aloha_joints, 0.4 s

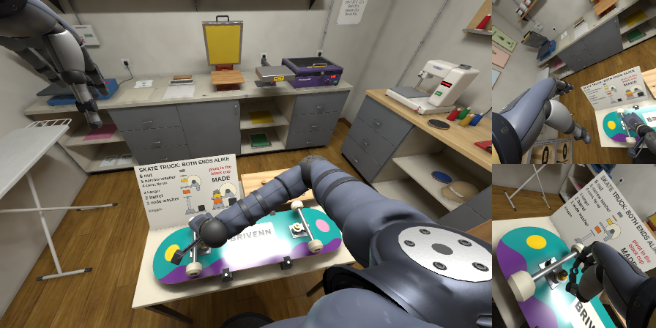R joints 62 28 -103 113 18 -74 90, 435 -22 996, 0 0 -100, 97 22 0, 5, tips 18 32 107, 18 60 108, 7 44 65, -10 43 57, -22 41 52. L joints 129 26 -83 101 93 -97 75, 468 49 1504, 0 0 -100, -100 0 0, 96, tips 15 12 123, 21 -106 124, 4 -106 125, -13 -107 122, -28 -104 102. Torso joints 914. Base. Camera 123 -37 1629, 64 -33 -70, -46 -89 0
[2.243, 0.462, -1.450, 1.757, 1.620, -1.697, 1.301, 1.00, 0.015, 0.012, 0.123, 0.021, -0.106, 0.124, 0.004, -0.106, 0.125, -0.013, -0.107, 0.122, -0.028, -0.104, 0.102, 1.084, 0.483, -1.805, 1.981, 0.312, -1.289, 1.564, 0.05, 0.018, 0.032, 0.107, 0.018, 0.060, 0.108, 0.007, 0.044, 0.065, -0.010, 0.043, 0.057, -0.022, 0.041, 0.052, 0.914, 0.000, 0.000, 0.000]

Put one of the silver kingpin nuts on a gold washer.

[2.243, 0.463, -1.450, 1.757, 1.620, -1.697, 1.301, 1.00, 0.015, 0.012, 0.123, 0.021, -0.106, 0.124, 0.004, -0.106, 0.125, -0.013, -0.107, 0.122, -0.028, -0.104, 0.102, 1.054, 0.477, -1.817, 1.944, 0.278, -1.255, 1.563, 0.00, 0.018, 0.034, 0.105, 0.019, 0.055, 0.106, 0.007, 0.044, 0.065, -0.010, 0.042, 0.057, -0.021, 0.041, 0.052, 0.914, 0.000, 0.000, 0.000]
